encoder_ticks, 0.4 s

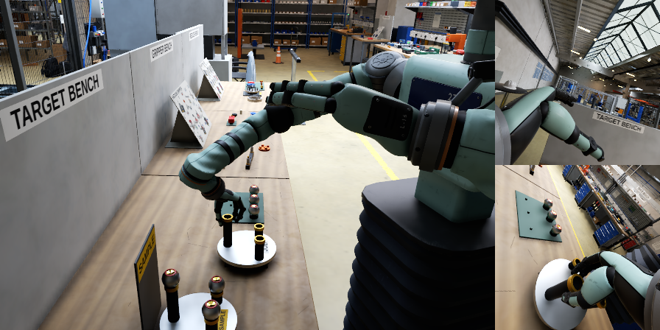R joints 58 35 -67 53 135 -139 -115, 448 -275 115, 0 1 -100, -96 -30 0, 32, tips 13 17 105, 20 61 105, 5 62 105. L joints 28 65 1 110 114 -39 53, 483 241 569, 19 -96 -23, -92 -10 -38, 81, tips 13 10 103, 18 -89 104, 3 -89 105. Torso joints 457. Base. Camera 677 619 672, -28 -88 -39, -96 29 2
2711,2442,1282,2656,3583,466,738,32,13,17,105,20,61,105,5,62,105,2365,2786,2061,3304,3345,1603,2652,81,13,10,103,18,-89,104,3,-89,105,457,0,0,2048

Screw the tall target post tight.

2693,2448,1282,2764,3478,414,611,20,13,20,104,20,53,105,5,56,105,2365,2786,2061,3304,3345,1603,2652,81,13,10,103,18,-89,104,3,-89,105,457,0,0,2048
